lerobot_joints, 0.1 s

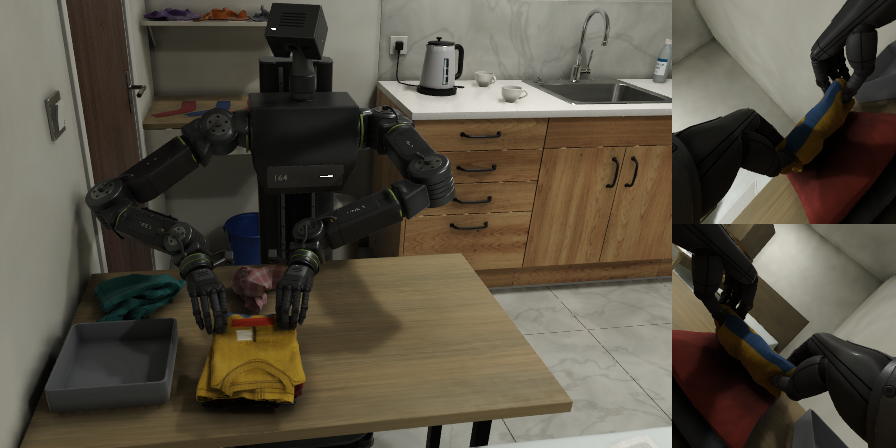R joints 38 58 -50 112 17 -34 52, 593 -214 846, 52 16 -84, 80 25 55, 2, tips 15 36 103, 14 51 106, 4 49 106, -11 42 102, -23 44 92. L joints 86 12 -108 94 6 -59 101, 597 -101 846, 51 -20 -84, -78 30 -55, 2, tips 14 -37 102, 13 -52 105, 3 -49 105, -11 -44 103, -23 -45 92. Torso joints 609. Base. Camera 1537 -170 1489, -89 16 -42, 16 99 2
{"right_j1.pos": 38.2, "right_j2.pos": 58.4, "right_j3.pos": -49.8, "right_j4.pos": 112.0, "right_j5.pos": 16.8, "right_j6.pos": -34.4, "right_j7.pos": 52.0, "right_grip.pos": 2, "right_thumb_x.pos": 14.8, "right_thumb_y.pos": 35.9, "right_thumb_z.pos": 102.9, "right_index_x.pos": 13.6, "right_index_y.pos": 51.3, "right_index_z.pos": 105.8, "right_middle_x.pos": 3.7, "right_middle_y.pos": 48.7, "right_middle_z.pos": 105.7, "right_ring_x.pos": -10.8, "right_ring_y.pos": 41.8, "right_ring_z.pos": 102.4, "right_little_x.pos": -23.3, "right_little_y.pos": 44.0, "right_little_z.pos": 91.7, "left_j1.pos": 86.0, "left_j2.pos": 11.8, "left_j3.pos": -108.5, "left_j4.pos": 94.0, "left_j5.pos": 6.3, "left_j6.pos": -58.8, "left_j7.pos": 101.0, "left_grip.pos": 2, "left_thumb_x.pos": 14.5, "left_thumb_y.pos": -36.6, "left_thumb_z.pos": 102.4, "left_index_x.pos": 13.1, "left_index_y.pos": -52.1, "left_index_z.pos": 105.4, "left_middle_x.pos": 3.0, "left_middle_y.pos": -49.5, "left_middle_z.pos": 105.3, "left_ring_x.pos": -11.0, "left_ring_y.pos": -44.0, "left_ring_z.pos": 102.7, "left_little_x.pos": -22.9, "left_little_y.pos": -45.4, "left_little_z.pos": 91.8, "t1.pos": 609.3, "forward.pos": 0.0, "left.pos": 0.0, "turn_left.pos": 0.0}

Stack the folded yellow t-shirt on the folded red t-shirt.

{"right_j1.pos": 36.2, "right_j2.pos": 59.4, "right_j3.pos": -49.9, "right_j4.pos": 114.0, "right_j5.pos": 15.8, "right_j6.pos": -35.6, "right_j7.pos": 52.8, "right_grip.pos": 0, "right_thumb_x.pos": 17.1, "right_thumb_y.pos": 62.3, "right_thumb_z.pos": 87.9, "right_index_x.pos": 16.8, "right_index_y.pos": 30.2, "right_index_z.pos": 96.9, "right_middle_x.pos": 3.4, "right_middle_y.pos": 39.2, "right_middle_z.pos": 101.2, "right_ring_x.pos": -10.8, "right_ring_y.pos": 41.7, "right_ring_z.pos": 102.4, "right_little_x.pos": -23.2, "right_little_y.pos": 44.0, "right_little_z.pos": 91.7, "left_j1.pos": 84.9, "left_j2.pos": 11.9, "left_j3.pos": -108.7, "left_j4.pos": 95.8, "left_j5.pos": 7.0, "left_j6.pos": -60.9, "left_j7.pos": 101.0, "left_grip.pos": 0, "left_thumb_x.pos": 16.8, "left_thumb_y.pos": -60.3, "left_thumb_z.pos": 89.0, "left_index_x.pos": 16.3, "left_index_y.pos": -32.5, "left_index_z.pos": 97.5, "left_middle_x.pos": 3.8, "left_middle_y.pos": -39.9, "left_middle_z.pos": 100.6, "left_ring_x.pos": -10.9, "left_ring_y.pos": -43.0, "left_ring_z.pos": 102.4, "left_little_x.pos": -22.9, "left_little_y.pos": -45.4, "left_little_z.pos": 91.8, "t1.pos": 609.3, "forward.pos": 0.0, "left.pos": 0.0, "turn_left.pos": 0.0}
